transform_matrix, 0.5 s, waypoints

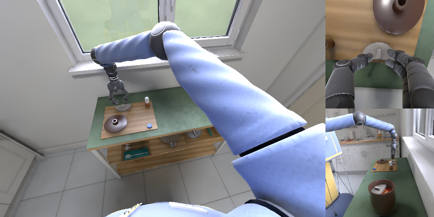R 822 284 90, -11 -2 -99, -18 98 0, 34, tips 0 -29 176, 15 28 178, -15 28 178. Camera 138 -3 711, 69 -3 -72, -4 -100 0
matrix: -0.978 -0.178 -0.113 0.822 -0.176 0.984 -0.025 0.284 0.116 -0.004 -0.993 0.090; gripper: 0.034; thumb: 0.000 -0.029 0.176; index: 0.015 0.028 0.178; middle: -0.015 0.028 0.178

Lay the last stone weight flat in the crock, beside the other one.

matrix: -0.978 -0.177 -0.112 0.822 -0.175 0.984 -0.023 0.282 0.115 -0.003 -0.993 0.089; gripper: 0.033; thumb: 0.000 -0.028 0.176; index: 0.015 0.027 0.178
